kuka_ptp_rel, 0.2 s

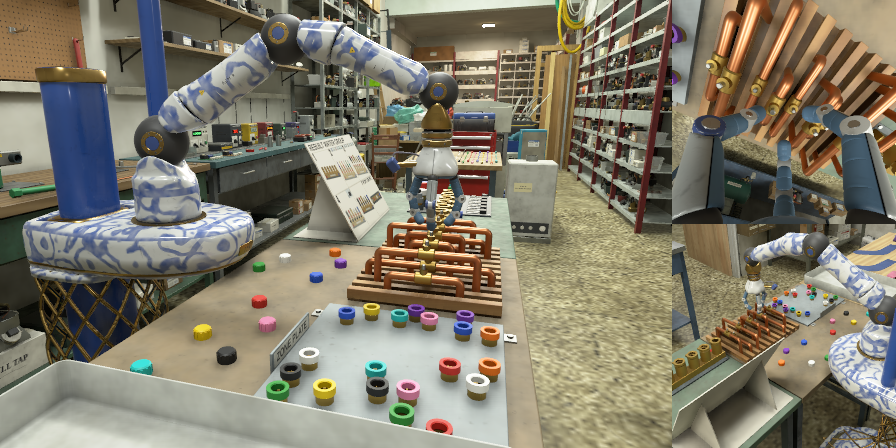R joints -16 48 -12 69 8 65 -86, 631 90 109, 0 -2 -100, 0 100 -2, 48, tips 0 -32 147, 28 16 146, -28 16 146. Torso joints 591. Base. Camera 734 -857 338, -30 92 -24, 95 31 -1

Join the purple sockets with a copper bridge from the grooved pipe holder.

PTP_REL {A1 0.02, A2 0.15, A3 0.01, A4 -0.18, A5 0.00, A6 0.03, A7 0.02}
GRIP(48.7)
